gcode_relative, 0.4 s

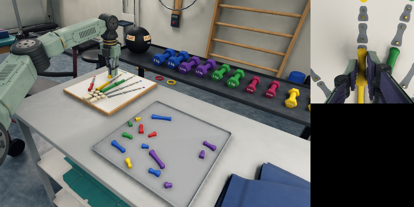R 850 241 63, 0 0 -100, 23 -97 0, 14. Base. Camera 212 -480 511, 68 47 -55, 59 -80 5

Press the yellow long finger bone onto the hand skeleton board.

G91 G1 X-0.1 Y0.2 Z-3.0 A0.0 B0.0 C0.0 S0.3
